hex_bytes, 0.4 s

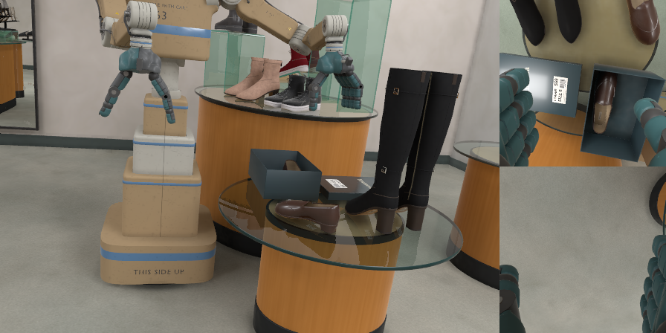R -305 217 1275, 0 100 0, 98 0 19, 156, tips 0 -96 181, 43 93 184, 14 93 184, -14 93 184, -43 93 184. L 319 174 1581, 12 99 -4, -94 10 -32, 127, tips 0 79 181, 43 -74 184, 14 -74 184, -14 -74 184, -43 -74 184. Camera 548, 3 27 96, 100 -9 0

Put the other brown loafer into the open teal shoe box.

7FA7FE804800800801000800800800800800800800800800800800800800800800A8778978B8CE7D56EA60E80077C7FF8008A38008008A38008008A38008008A3800
